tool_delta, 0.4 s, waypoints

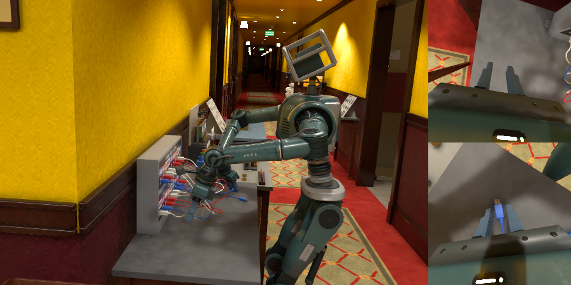R 124 629 1920, 40 83 38, 69 0 -73, 29. L -57 486 1195, -33 94 3, 9 0 100, 29. Base. Camera 645, 1 20 98, 100 -4 0

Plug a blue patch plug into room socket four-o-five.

R500500500501500499471 L499499500500500500499
